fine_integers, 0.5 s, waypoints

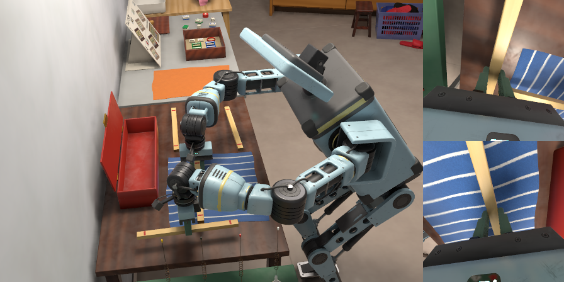R 571 43 62, 0 0 -100, 100 -9 0, 21. L 637 298 57, 0 0 -100, -3 -100 0, 21. Base. Camera 674 1359 1154, -10 -80 -59, -99 16 -5
57075,4268,6198,23215,21139,29,2094,63683,29791,5650,-31372,451,74,2094,0,0,0

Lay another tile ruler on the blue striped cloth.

57187,4640,2091,23227,21141,78,3594,61817,27979,6717,-30960,5093,129,0,-1,-7,1
